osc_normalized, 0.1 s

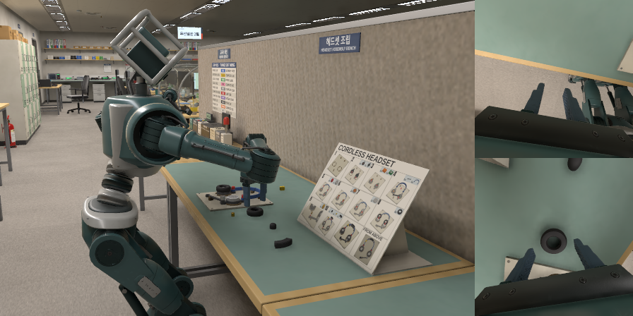R 400 -86 52, 0 0 -100, -87 -49 0, 76. L 202 449 182, 0 0 -100, -1 -100 0, 37. Base. Camera -121 -1472 517, 30 93 -21, 95 -31 0

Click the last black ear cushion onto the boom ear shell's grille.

[0.000, 0.002, -0.007, 0.000, 0.000, 0.000, -0.39, 0.000, 0.000, 0.000, 0.000, 0.000, 0.000, 0.32, 0.000, 0.000, 0.000]
